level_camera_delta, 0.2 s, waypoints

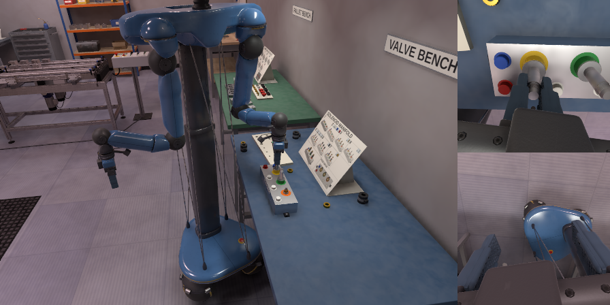R -555 806 1125, 0 100 0, -39 0 92, 94. L 215 829 1278, 0 100 0, -4 0 -100, 17. Base. Camera 959, -2 52 86, 100 3 0

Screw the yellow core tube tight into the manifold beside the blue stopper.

R501500499500500500500 L502501499500552500483 B500500500
